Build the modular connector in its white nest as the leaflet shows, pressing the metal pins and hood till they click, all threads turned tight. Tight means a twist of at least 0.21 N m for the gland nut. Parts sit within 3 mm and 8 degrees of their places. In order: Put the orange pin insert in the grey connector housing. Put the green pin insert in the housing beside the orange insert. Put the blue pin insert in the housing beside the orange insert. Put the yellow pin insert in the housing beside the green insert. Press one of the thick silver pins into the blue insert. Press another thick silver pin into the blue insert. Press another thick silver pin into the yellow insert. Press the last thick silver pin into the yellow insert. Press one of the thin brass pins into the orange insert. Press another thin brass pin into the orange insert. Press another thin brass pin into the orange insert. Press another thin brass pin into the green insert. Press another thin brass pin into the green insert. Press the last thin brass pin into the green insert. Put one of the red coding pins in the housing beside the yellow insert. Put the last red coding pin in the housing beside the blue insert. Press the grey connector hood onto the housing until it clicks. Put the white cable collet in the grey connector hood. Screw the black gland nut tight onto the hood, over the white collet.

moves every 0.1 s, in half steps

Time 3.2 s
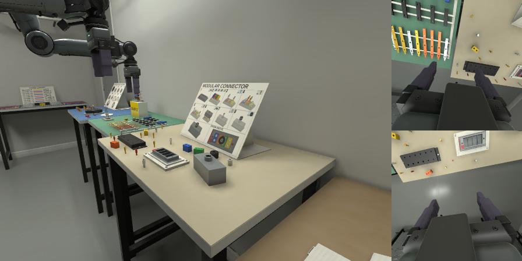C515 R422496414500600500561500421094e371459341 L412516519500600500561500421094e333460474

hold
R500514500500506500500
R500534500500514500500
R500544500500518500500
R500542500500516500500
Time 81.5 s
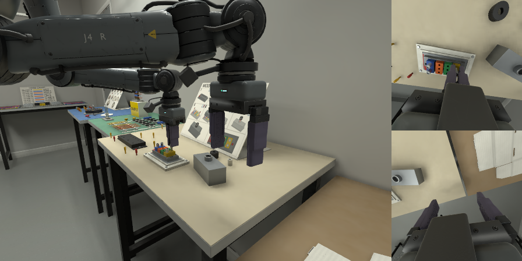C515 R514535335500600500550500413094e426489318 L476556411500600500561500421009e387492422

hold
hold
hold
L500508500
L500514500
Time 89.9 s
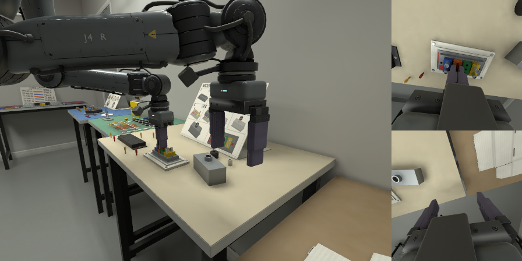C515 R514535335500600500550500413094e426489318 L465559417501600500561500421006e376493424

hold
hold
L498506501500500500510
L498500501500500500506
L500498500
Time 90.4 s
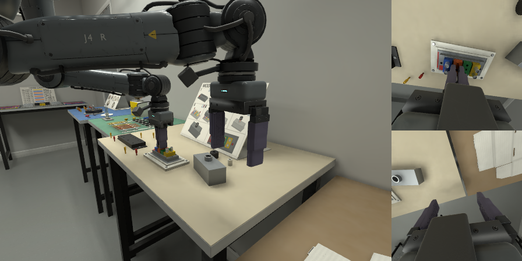C515 R514535335500600500550500413094e426489318 L465559417500600500561500421015e376493424

L500498500
hold
hold
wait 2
L500482500500500500508
L495464504
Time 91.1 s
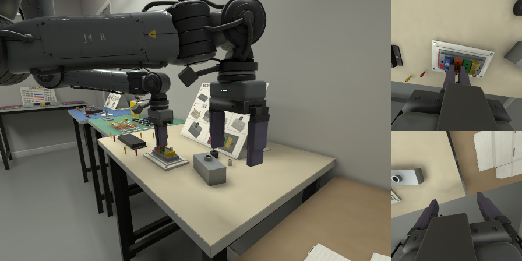C515 R514535335500600500550500413094e426489318 L465556418501600500561500421012e376493423

L468462513
L437472526
L418486535
L413496539e429490476
L411500539501500502500e430486472
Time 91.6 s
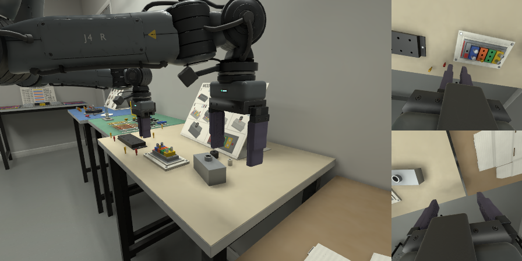C515 R514535335500600500550500413094e426489318 L446551426501600500561499421020e360491417

L413502539e428482474
L415508538
L422516534
L448530523
L474540511
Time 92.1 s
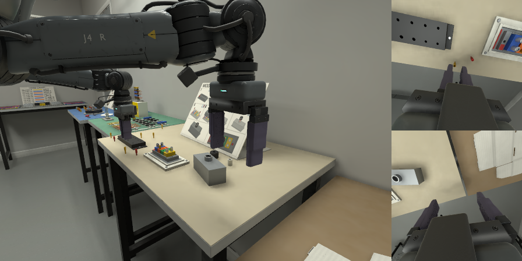C515 R514535335500600500550500413094e426489318 L427556434500600500561500421020e343486414

L491534507
L497522503
L500510500
hold
hold
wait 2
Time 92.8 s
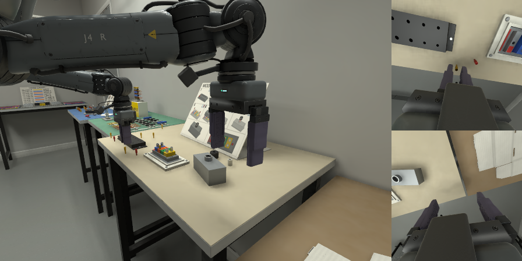C515 R514535335500600500550500413094e426489318 L426560435500600500561500421020e342486418

L501510498
L503520497
L502524501
L501522502500500500480
L500516500
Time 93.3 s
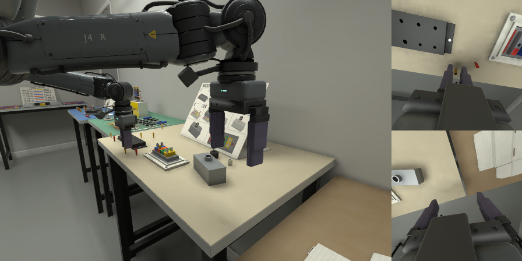C515 R514535335500600500550500413094e426489318 L427565435500600500561500421020e343486423

L499510498
L500504500
hold
hold
hold
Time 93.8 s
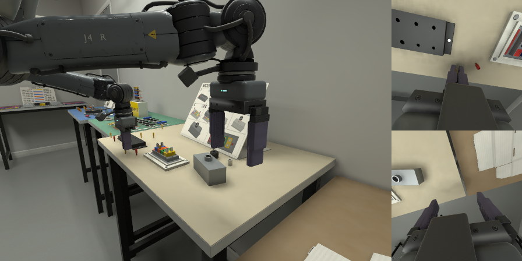C515 R514535335500600500550500413094e426489318 L427566434500600500561500421006e343486424

hold
hold
L502480499
L504456499
L516434491
L534424486500500500500
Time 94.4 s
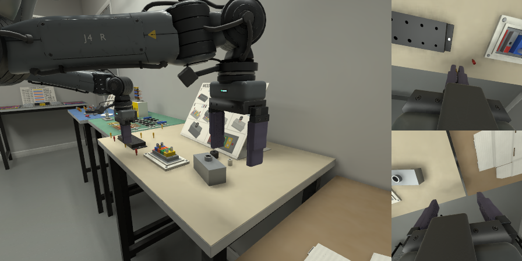C515 R514535335500600500550500413094e426489318 L428557434500600500561500421006e343487416

L559436479
L581458471
L593478468
L596492465
L594502465
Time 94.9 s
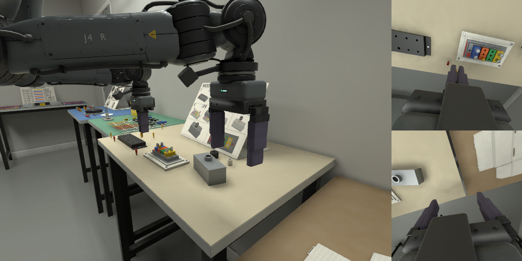C515 R514535335500600500550500413094e426489317 L450547426500600500561500421006e362492415

L590508466499500498500
L573516473
L552524479
L526526491
L510520497
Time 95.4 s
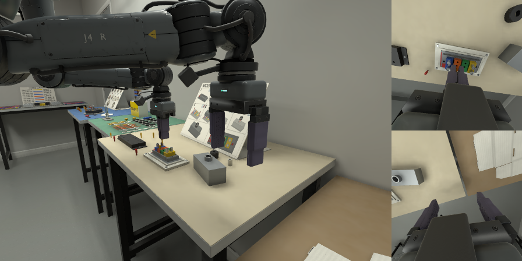C515 R514535335500600500550500413094e426489317 L467552420500600500562500421006e378493421

L500512500
hold
hold
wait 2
L499504498
L499506496
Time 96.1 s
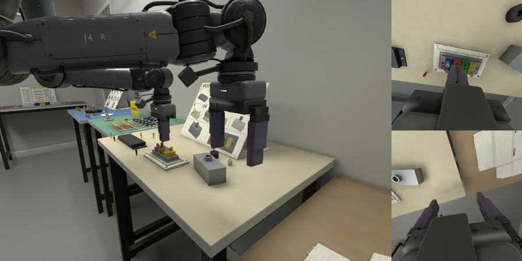C515 R514535335500600500550500413094e426489318 L467554419500600500561500421006e378493422

L499510498
L500512500
L500512500
L500508500
L500504500
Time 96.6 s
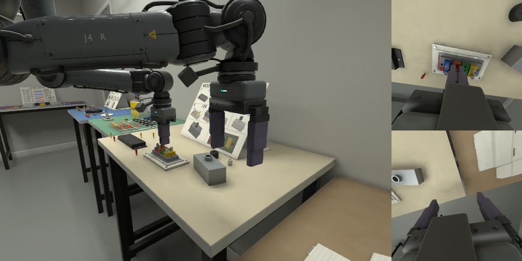C515 R514535335500600500550500413094e426489318 L467556419501600500562500421006e378493423

hold
hold
L500508500
L500514500
L498516501
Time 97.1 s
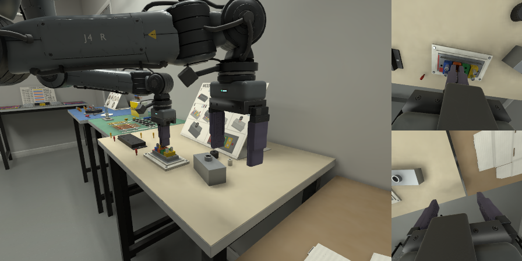C515 R514535335500600500550500413094e426489318 L467558419500600500561500421006e379493423

L498516501
L498518501
L498520501
hold
hold
L498506501500500500510
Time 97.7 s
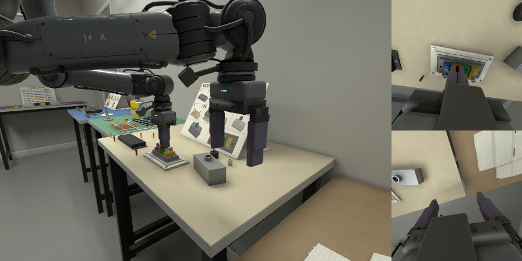C515 R514535335500600500550500413094e426489318 L467559419500600500561500421006e379493424

L498500501500500500506
L500498500
L500498500
hold
hold
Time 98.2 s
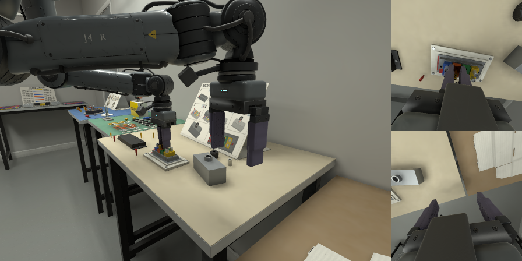C515 R514535335500600500550500413094e426489318 L467559419500600500561500421012e379493424

hold
hold
hold
L498480501500500500508
L496460509
L488462539
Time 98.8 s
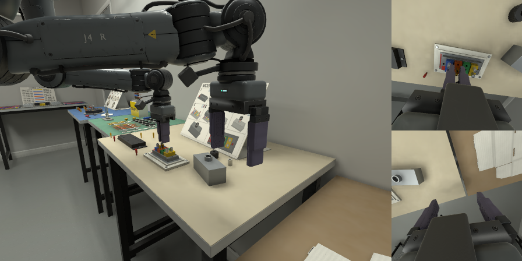C515 R514535335500600500550500413094e426489318 L467554421500600500561499421012e378493422

L475474575
L466486595
L465496599
L467500598
L467500598
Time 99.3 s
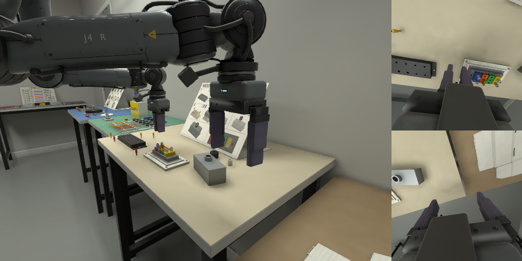C515 R514535335500600500550500413094e426489318 L458551447500600499561499421020e374493418

L465500599
L465500599e516500512
L465500599502498499500e519500517
L468500600
L467504598
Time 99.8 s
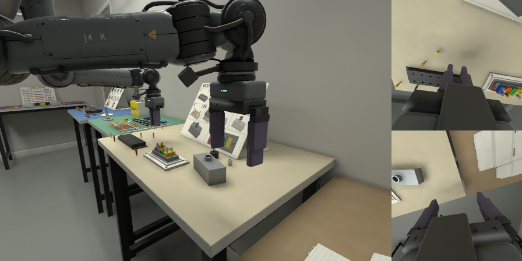C515 R514535335500600500550500413094e426489318 L448551475501600500562499422020e379493421

L469508590
L477526567
L486542539
L494538516
L499524504
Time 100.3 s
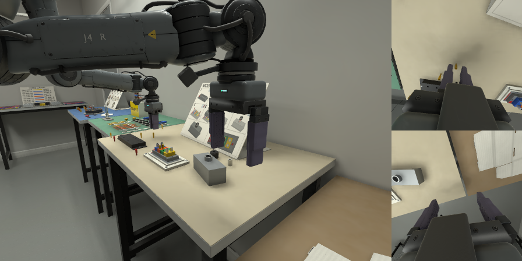C515 R514535335500600500550500413094e426489318 L444559487500600500562500421020e379492431

L500512500
hold
hold
hold
hold
L500508500
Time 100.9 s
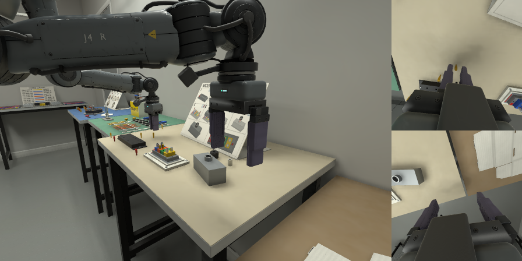C515 R514535335500600500550500413094e426489318 L444560487501600500562500422020e378492432

L500518500
L500522500
L500522500500500500480
L500516500
L501510502
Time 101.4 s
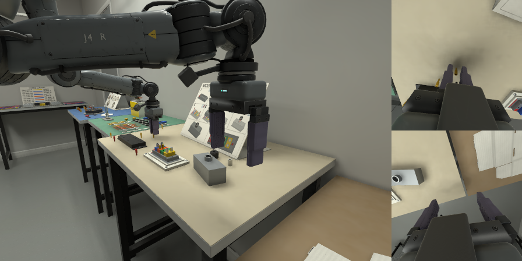C515 R514535335500600500550500413094e426489318 L444566487500600500562500422015e377492435

hold
hold
hold
L501478498
L502454493
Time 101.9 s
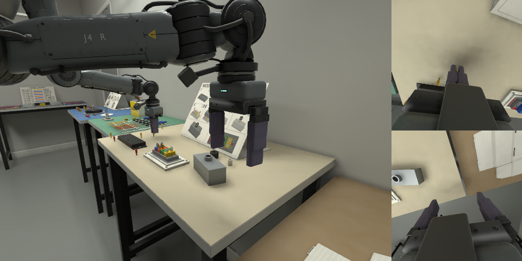C515 R514535335500600500550500413094e426489318 L444562487501600500562500421006e377492434

L509432479
L515422458501500502500
L525438433
L532462412
L537484402
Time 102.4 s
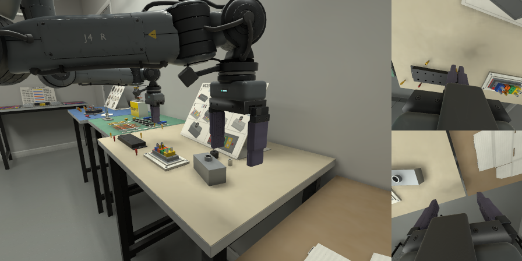C515 R514535335500600500550500413094e426489318 L450547471500600501562501422006e380492420

L540496399
L540500399
L538500398
L538502398498502499500
L538502400
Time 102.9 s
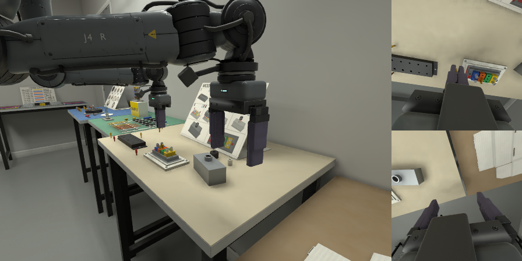C515 R514535335500600500550500413094e426489317 L461547442500600500561500421006e376493418

L539502402
L538506406500500500500
L532516421
L523526442
L512528468
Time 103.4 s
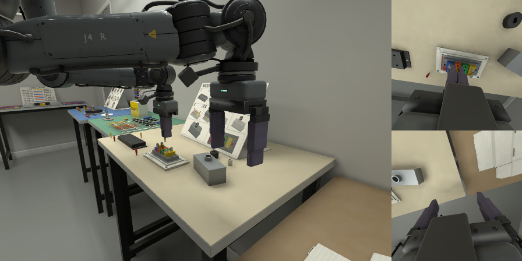C515 R514535335500600500550500413094e426489317 L469551421500600501561501421006e380492421

L506522490
L500512500
hold
hold
L500500500
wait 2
L500504500
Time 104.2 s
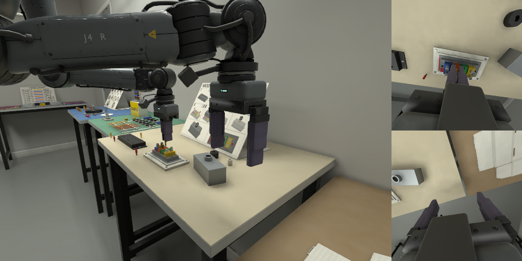C515 R514535335500600500550500413094e426489318 L470554421500600500561500421006e381492422

L500506500
L500508500
L500508500
L500508500
L500508500
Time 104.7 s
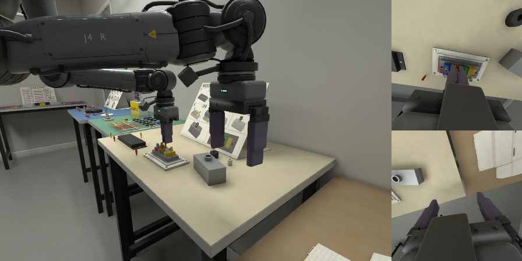C515 R514535335500600500550500413094e426489318 L469556421500600500561500421006e381492423

hold
hold
L500502500
hold
hold
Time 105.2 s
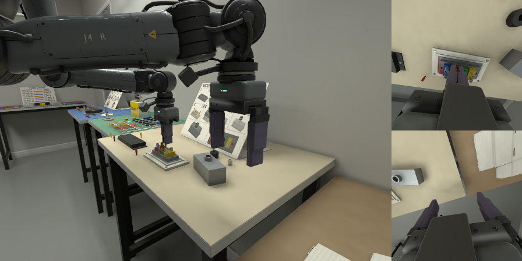C515 R514535335500600500550500413094e426489318 L469556421500600500561500421006e381492423

L500506500
L500514500
L498518501
L498516501
L498518499e504500513
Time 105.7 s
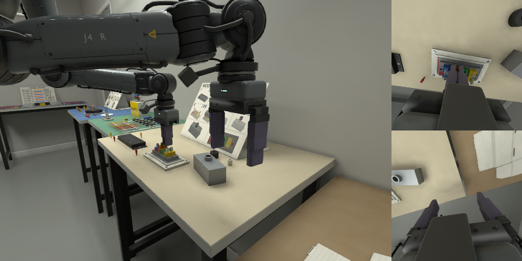C515 R514535335500600500550500413094e426489318 L469558421500600500561500421006e381492424

L498520499
hold
hold
L498506499500500500510
L498500501500500500506
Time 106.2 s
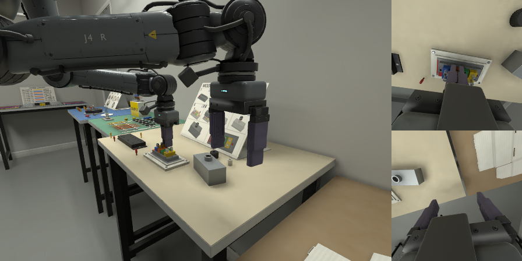C515 R514535335500600500550500413094e426489318 L470559421500600500561500421006e382492425

L500498500
hold
hold
hold
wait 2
L498480501500500500508
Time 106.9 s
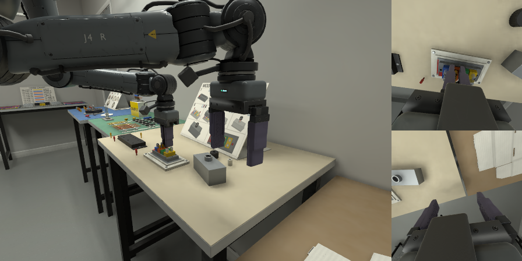C515 R514535335500600500550500413094e426489318 L470559421500600500561500421012e382492425

L494462508
L478464533
L461476563
L450488580500500500500
L447496585
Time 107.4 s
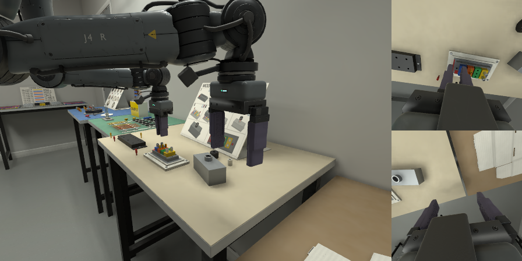C515 R514535335500600500550500413094e426489318 L462551433500600500561500421020e375493419

L447500585
L449500585
L450500587
L447500585
L448500587
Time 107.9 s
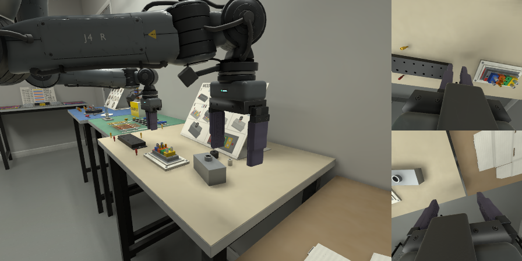C515 R514535335500600500550500413094e426489318 L447551457500600500561500421020e371492415

L447502585
L448502587
L449500585
L450504582
L453512577
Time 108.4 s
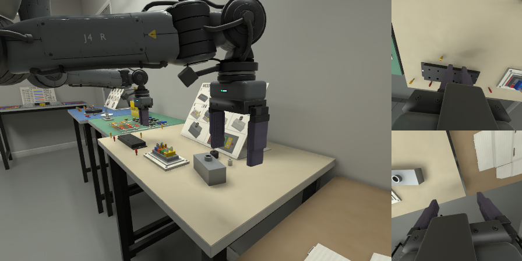C515 R514535335500600500550500413094e426489318 L433552480501600500561499421020e375493417

L466528555500500500500
L482540532e481500543
L493536512e475500536
L497524503e481500520
L499512498
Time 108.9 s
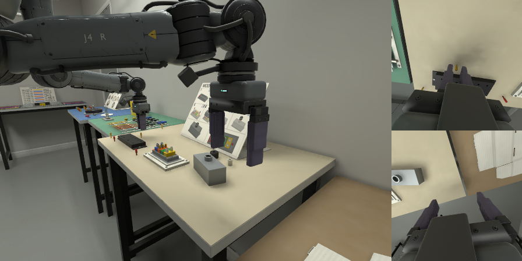C515 R514535335500600500550500413094e426489318 L428560489500600500561500421020e372493426

hold
hold
hold
hold
L500508500
L502516499
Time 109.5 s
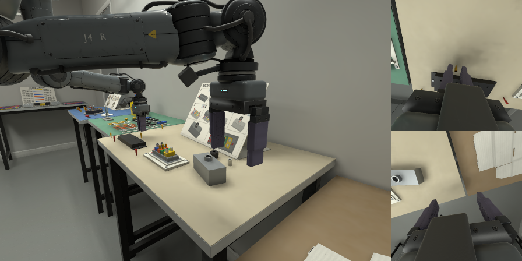C515 R514535335500600500550500413094e426489318 L428562489500600500561500421020e371493426

L502520499
L500522500502500499480
L498518501
L498510501
hold
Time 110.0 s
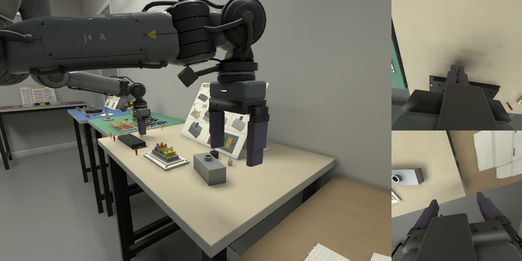C515 R514535335500600500550500413094e426489318 L428566489501600501561500421007e368492429

hold
hold
L502478499
L505452495
L515430479
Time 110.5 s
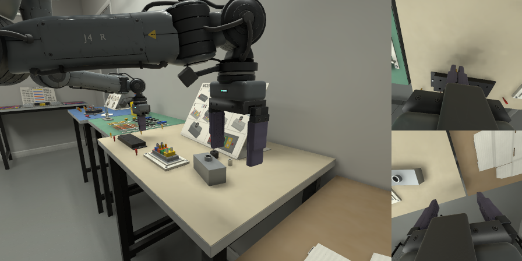C515 R514535335500600500550500413094e426489318 L429559488501600501561500421006e371493426

L522420459
L534438435499500502500
L545464415
L550484405
L552496402
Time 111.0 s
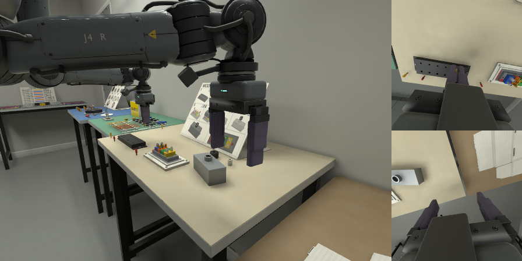C515 R514535335500600500550500413094e426489317 L440547467500600501561501421006e375492412

L552500402
L554500402
L554502402
L552502402
L554500402e515502510
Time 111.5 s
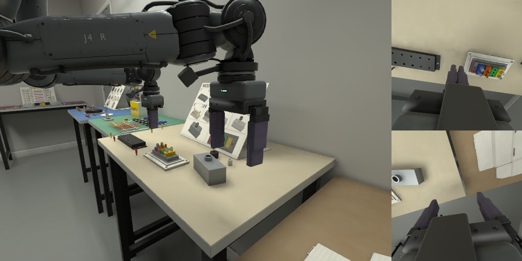C515 R514535335500600500550500413094e426489317 L454547440500600501561501421006e371492414

L554500402e525500509
L554502404
L551506407
L541516422
L531524441
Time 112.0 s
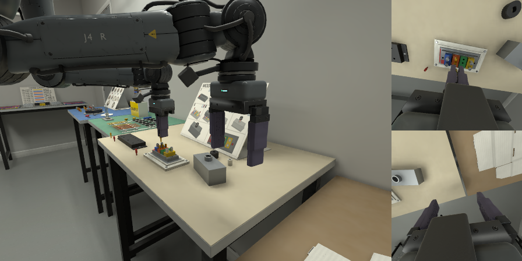C515 R514535335500600500550500413094e426489317 L467550416500600501561501421006e379492418

L518526468
L507522490
L500514500
hold
L500500500
hold
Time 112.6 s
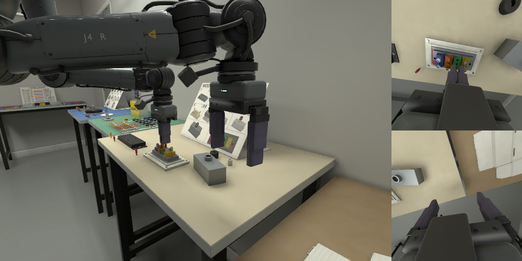C515 R514535335500600500550500413094e426489318 L469553413500600500561500421006e382492421

hold
L498504501
L498506501
L498508501
L500510500
L500510500
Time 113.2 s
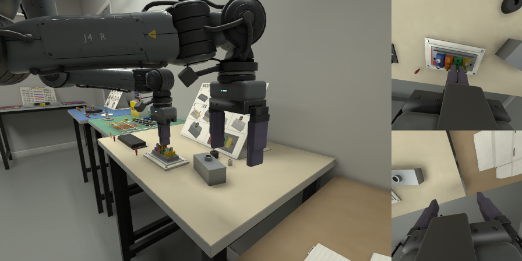C515 R514535335500600500550500413094e426489318 L468555413500600500561500421006e382492422

L500508500
L500506500
hold
hold
L500506500
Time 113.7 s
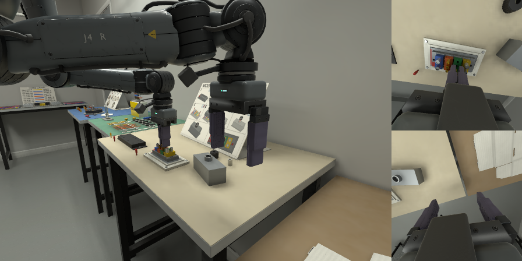C515 R514535335500600500550500413094e426489318 L468557413500600500561500421006e382492423

L500514500
L500518500
L498516501
L498518501
L498520501
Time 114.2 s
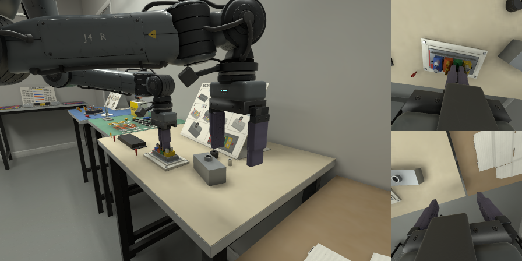C515 R514535335500600500550500413094e426489318 L468559413500600500561500421006e382492424

hold
hold
L498506501500500500510
L500500500500500500506
L500498500
hold
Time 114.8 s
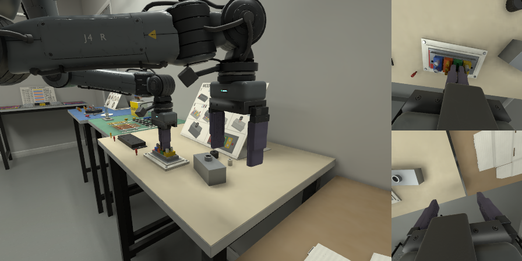C515 R514535335500600500550500413094e426489318 L468559413500600500561500421006e382492424

hold
hold
hold
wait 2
L500482500
L500466500
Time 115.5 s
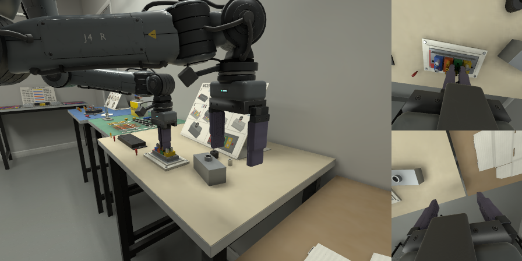C515 R514535335500600500550500413094e426489318 L468558413500600500561500421012e382492423

L499468498
L500476500
hold
L500496500
hold
hold
